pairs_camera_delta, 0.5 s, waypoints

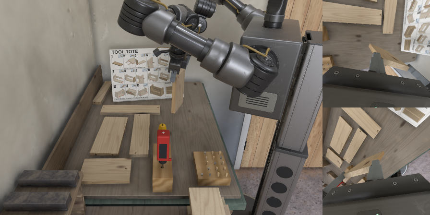R 108 -194 1229, -29 88 38, 56 -17 81, 0. L 51 -126 1114, -11 68 73, 19 -70 68, 0. Base. Camera 741, 1 -86 -51

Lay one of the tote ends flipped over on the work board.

R: position x=+0 y=+0 z=-1 rotation rx=-0.5 ry=-0.2 rz=+0.2 grip=+1 | L: position x=+1 y=-3 z=+3 rotation rx=+0.4 ry=+0.1 rz=-0.1 | base forward=-31 left=-2 turn_left=+4.7
